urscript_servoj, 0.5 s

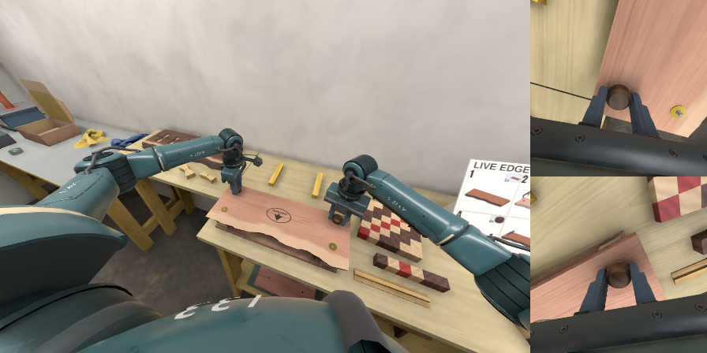R joints 63 15 -70 75 -118 95 69, 514 -59 90, 0 0 -100, -26 -97 0, 32. L joints 65 49 -72 83 -107 86 -52, 513 313 93, 0 1 -100, -99 -10 0, 32. Torso joints 480. Base. Camera 107 32 576, 70 28 -66, 38 -93 0
servoj([1.1021, 0.2605, -1.2157, 1.3085, -2.0681, 1.6547, 1.2047]) # right
rq_move(182) # right
servoj([1.1271, 0.8613, -1.2636, 1.4511, -1.8595, 1.5039, -0.9128]) # left
rq_move(181) # left
set_torso([0.480])
set_base([0.000, 0.000, 0.0000])

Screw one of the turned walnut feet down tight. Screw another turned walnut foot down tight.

servoj([1.0936, 0.2580, -1.2014, 1.3083, -2.0784, 1.6617, 1.3220]) # right
rq_move(202) # right
servoj([1.1327, 0.8641, -1.2735, 1.4551, -1.8558, 1.4987, -1.0584]) # left
rq_move(203) # left
set_base([0.000, 0.000, 0.0001])
